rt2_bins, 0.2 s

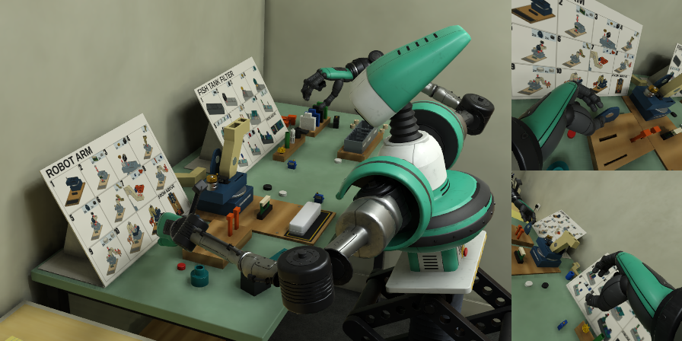R 451 -413 235, 44 37 -82, 62 53 57, 45, tips 15 17 124, 24 77 125, 6 77 125, -10 40 66, -22 39 60. L 548 208 89, -1 -83 -56, -100 1 0, 16, tips 15 -31 124, 24 -62 125, 6 -63 125, -10 -40 66, -21 -39 60. Base. Camera -185 1503 910, 36 -84 -41, -92 -40 2

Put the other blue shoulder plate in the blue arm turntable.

0 128 128 128 128 128 128 136 128 128 128 128 128 128 128 128 128 128 128 128 128 128 128 129 122 124 128 128 128 212 128 128 128 128 128 128 128 128 128 128 128 128 128 128 128 128 128 128
